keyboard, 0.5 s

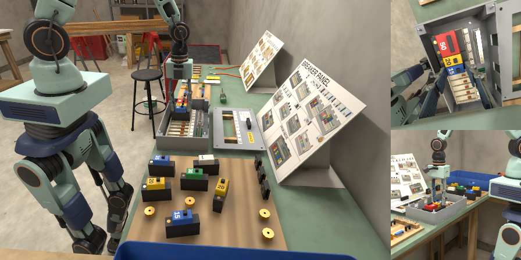R -55 408 846, 0 100 0, 100 0 -6, 50. Base. Camera 486, 1 53 85, 100 -1 0

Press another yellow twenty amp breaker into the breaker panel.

> a1 r24 s8 z4
